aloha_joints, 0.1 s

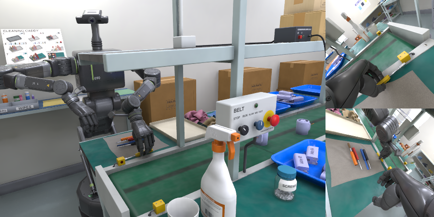R joints 90 64 -99 119 64 -46 30, 455 -203 102, 0 0 -100, 82 57 0, 40, tips 15 20 124, 21 74 125, 4 74 125, -12 75 122, -28 77 109. L joints 80 0 -96 51 42 -55 69, 660 -37 19, 7 1 -100, -100 3 -7, 11, tips 15 -31 125, 21 -59 125, 4 -57 125, -12 -55 121, -28 -54 109. Torso joints 246. Base. Camera 1483 -398 461, -83 48 -27, 51 86 -5
[1.388, 0.000, -1.684, 0.895, 0.739, -0.952, 1.205, 0.12, 0.015, -0.031, 0.125, 0.021, -0.059, 0.125, 0.004, -0.057, 0.125, -0.012, -0.055, 0.121, -0.028, -0.054, 0.109, 1.570, 1.115, -1.728, 2.078, 1.115, -0.796, 0.517, 0.41, 0.015, 0.020, 0.124, 0.021, 0.074, 0.125, 0.004, 0.074, 0.125, -0.012, 0.075, 0.122, -0.028, 0.077, 0.109, 0.246, 0.000, 0.000, 0.000]

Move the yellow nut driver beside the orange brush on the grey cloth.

[1.420, 0.027, -1.674, 0.956, 0.752, -0.991, 1.211, 0.00, 0.017, -0.051, 0.119, 0.020, -0.050, 0.122, 0.004, -0.053, 0.123, -0.012, -0.053, 0.121, -0.028, -0.055, 0.110, 1.569, 1.116, -1.728, 2.080, 1.113, -0.797, 0.519, 0.42, 0.015, 0.019, 0.124, 0.021, 0.074, 0.125, 0.004, 0.074, 0.125, -0.012, 0.075, 0.122, -0.027, 0.077, 0.109, 0.247, 0.000, 0.000, 0.000]
